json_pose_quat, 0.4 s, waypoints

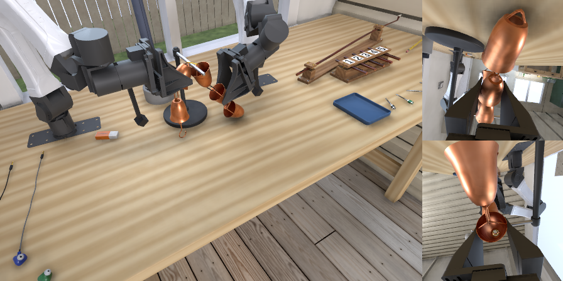R 235 31 171, -15 99 -4, -99 -16 -2, 46. L 223 131 83, 16 -91 -38, 99 16 1, 41. Camera 793 -101 470, -71 24 -66, 37 93 -6
{"right": {"position": [0.235, 0.031, 0.171], "rotation": [0.455, -0.553, 0.465, 0.521], "gripper": 0.046}, "left": {"position": [0.223, 0.131, 0.083], "rotation": [0.430, 0.540, 0.630, -0.357], "gripper": 0.041}}

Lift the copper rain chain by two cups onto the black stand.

{"right": {"position": [0.234, 0.031, 0.171], "rotation": [0.455, -0.552, 0.464, 0.522], "gripper": 0.060}, "left": {"gripper": 0.056}}
